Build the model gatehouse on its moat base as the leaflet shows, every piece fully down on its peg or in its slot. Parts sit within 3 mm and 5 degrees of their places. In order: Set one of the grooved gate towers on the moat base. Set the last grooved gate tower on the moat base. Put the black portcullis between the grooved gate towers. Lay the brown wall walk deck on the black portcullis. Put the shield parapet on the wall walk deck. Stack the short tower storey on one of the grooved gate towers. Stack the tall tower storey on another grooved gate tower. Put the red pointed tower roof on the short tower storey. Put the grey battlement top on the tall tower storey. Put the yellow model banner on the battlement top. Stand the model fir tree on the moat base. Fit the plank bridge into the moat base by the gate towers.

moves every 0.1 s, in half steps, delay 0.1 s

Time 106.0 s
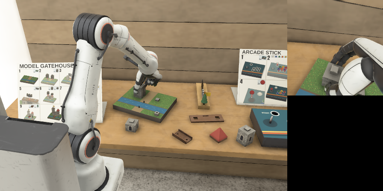C532 R492676557465592519548500588060t521526677i534606678m509607678r486560582l468558574e461560440

Rr501496506l501498507
Rr501498505l501499506
Rl501499505
Rt500501500r500500503
Rr499501502l501500501
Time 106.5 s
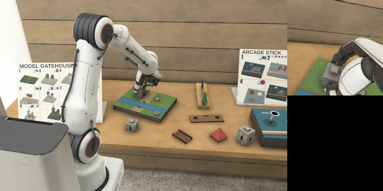C532 R492676557465592519548500588061t521525677i534607678m509608678r487556591l470556584e461560440

R500498500r499501502
R501486497
R503470497
R506450495
R506438495t500497500i500503500m500502500
R505438496498504496500t500494500i500506500m500506500
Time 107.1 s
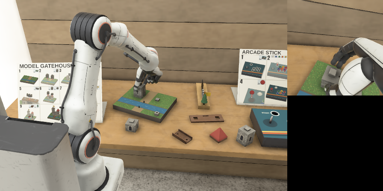C532 R493670557465591520548500588060t521526677i534607678m509608678r486557593l470556584e460558437

R502444499496508495500
R498446501496508495500
R498448501495506494500
R497448499495506494500
R496448500495508494500
